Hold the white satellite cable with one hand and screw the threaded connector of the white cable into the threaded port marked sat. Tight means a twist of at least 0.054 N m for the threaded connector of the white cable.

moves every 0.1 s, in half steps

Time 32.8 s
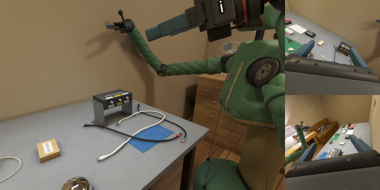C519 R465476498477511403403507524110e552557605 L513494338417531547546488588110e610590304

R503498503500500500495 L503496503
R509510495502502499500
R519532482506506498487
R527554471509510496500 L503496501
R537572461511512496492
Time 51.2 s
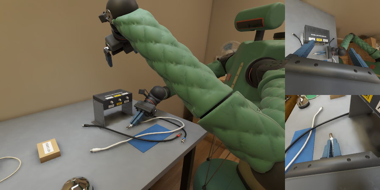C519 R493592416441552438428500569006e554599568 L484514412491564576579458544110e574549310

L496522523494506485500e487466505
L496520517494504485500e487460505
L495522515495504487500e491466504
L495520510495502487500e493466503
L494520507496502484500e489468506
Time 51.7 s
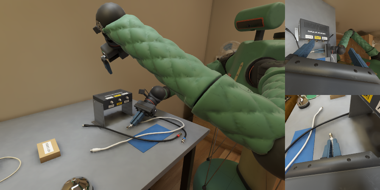C519 R493592416441552438428500569006e554599568 L482521416503568573575450543110e572538310

Re499498496 L494518502497500486500e491468505
L496518500496500489500e494468502
Re496502495 L496518495496500489500e495470504
Re498500494 L495514493495498487500e495470504
L496514491496498489500e497472503
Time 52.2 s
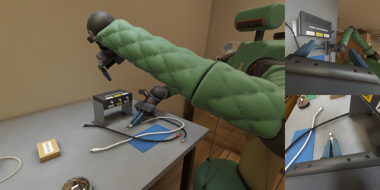C519 R493592416441552438428500569006e554598568 L480527415513570571568442545110e573528310

L498514488496498491500e497474503
L497512486496496491500e497478503
L497512486496496491500e499478503
L497512486496496491500e499482503
L496510484497496493500e497484503
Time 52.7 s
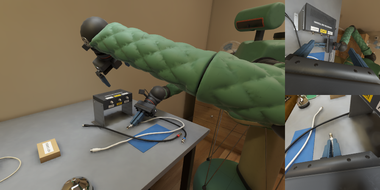C519 R493592416441552438428500569006e554599568 L479531412517570569561438548110e574521309

L499506485499498492500e494482507
L499506485499498492500e494482507
L499506485498496494500e497490503
L500504487499496496500e495488504
L500504489499498496500e497492503
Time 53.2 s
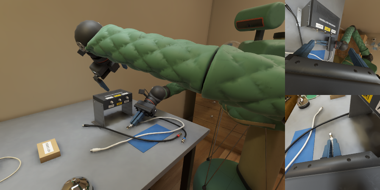C519 R493592416441552438428500569006e554598568 L478534407519570569555434551110e576517308

L499500492499498496500e490494508
L500500494499498496500e490494508
L502500495e495498504
Le495498504
L502498499
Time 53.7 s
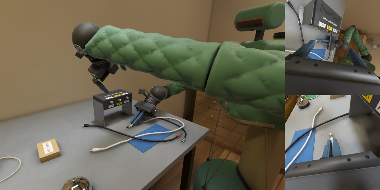C519 R493592416441552438428500569006e554598568 L477535405520570569553433552110e577515308

hold
L503496501
L503496501500498500500
hold
hold
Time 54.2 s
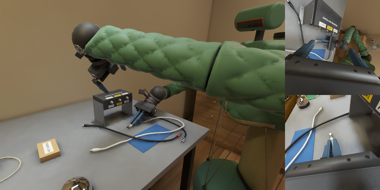C519 R493592416441552438428500569006e554598568 L477535405520570569552433553110e577515308

hold
hold
hold
hold
R503494501
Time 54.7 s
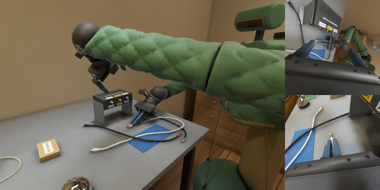C519 R493592416441552438428500569006e554598568 L477535405520570569552433553110e577515308

R503480501500504500500 L504500505
R504464500499508496500 L504502505500500500494
R506456500498516490500 L504504505
R507456497498526484500 L503506507500500500490
R511460494497532480500 L504508509
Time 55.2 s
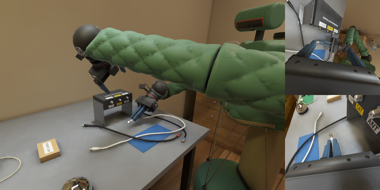C519 R494584416438555444436506577006e552597562 L477537405520570569552433553100e577515307

R509464496495534481500 L504510509500500500495
R509468496493534481500 L504512511
R507470497491534482500 L504512511498500501495
R507474497490534485500e492494450 L504512511
R507474495488534485500e478464470 L504514511500500500494
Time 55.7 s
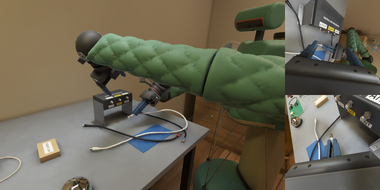C519 R496577415434563460464521591006e550597548 L478541408520570569552433553090e576516308

R507474495487534488500e468440482 L504514511
R505476496487534488500e466430489 L504514511500500500494
R506480498485534489500e469432486 L505514513
R505480496486534490500e470430488 L505514513500500500494
R503482497485534493500e473432491 L503514514
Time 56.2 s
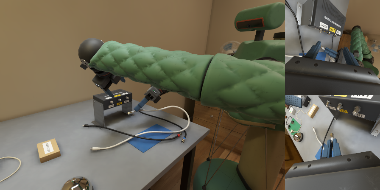C519 R497572413430566473497535593006e541580546 L478546410520570569552433553072e576518308

R503482497483534496500e476432488 L502514512500500500495
R504482499482534498500e479432489 L504514511
R502484499483534500500e480430482 L504514511500500500494
R499484498484534502500e482430481 L504514511
R499486498484534504500e485430476 L504514511500500500494
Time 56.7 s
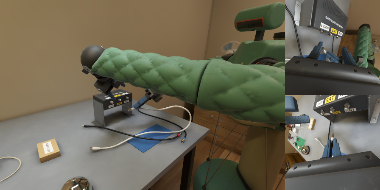C519 R496568412424564485525550583006e536560543 L479551413520570569552433553061e575519308

R500486500485534506500e486428475 L504514511
R500488500484534508500e489426470 L504514511498500501495
R496488501485534510500e491422469 L505516513
R494488502485534512500e494424462 L502514512500500500495
R494488502487534511500e497428458 L502514512
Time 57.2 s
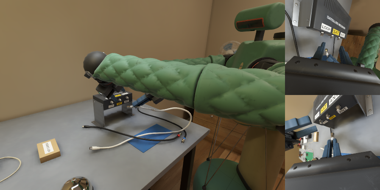C519 R495566412417556502544563564006e533539537 L479555416520570568552433553045e574520309

R493490503488534513500e500452455 L504512509500500500496
R489490506489534515500e502482454 L505510509
R489492506489532517500e502492454 L504508509501500502497
R485492510492532518500e503496456 L504508509
R483490513494530517500e504500458 L503504507
